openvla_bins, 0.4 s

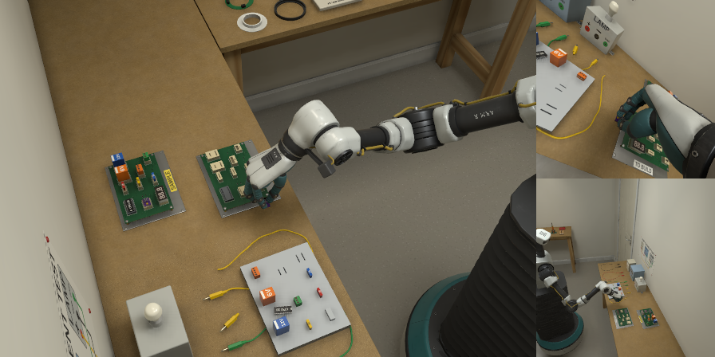R -7 47 1290, -5 62 78, -92 27 -28, 3, tips 15 36 124, 25 53 126, 6 56 126, -10 41 58, -22 41 52. Base. Camera 1140, -1 -60 -80

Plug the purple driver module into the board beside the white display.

93 99 168 128 128 130 0 128 129 128 128 128 128 128 127 127 128 129 126 128 129 127 128 128 128
